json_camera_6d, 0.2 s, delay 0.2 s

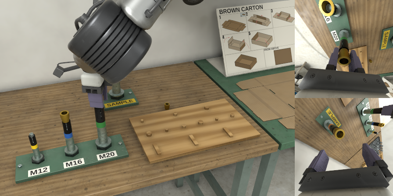R -146 -264 1089, -8 98 16, -11 15 -98, 94. L -140 5 886, 1 84 54, 16 -54 83, 30. Base. Camera 672, -1 -84 -55
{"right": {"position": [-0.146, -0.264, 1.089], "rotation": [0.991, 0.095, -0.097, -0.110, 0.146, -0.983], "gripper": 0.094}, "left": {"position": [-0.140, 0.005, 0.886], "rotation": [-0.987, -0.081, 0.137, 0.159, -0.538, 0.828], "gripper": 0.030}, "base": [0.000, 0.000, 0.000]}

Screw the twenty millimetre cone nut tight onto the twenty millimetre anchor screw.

{"right": {"position": [-0.146, -0.264, 1.089], "rotation": [0.991, 0.095, -0.097, -0.110, 0.146, -0.983], "gripper": 0.094}, "left": {"position": [-0.140, 0.005, 0.885], "rotation": [-0.516, -0.465, 0.719, 0.856, -0.286, 0.430], "gripper": 0.021}, "base": [0.000, 0.000, 0.000]}
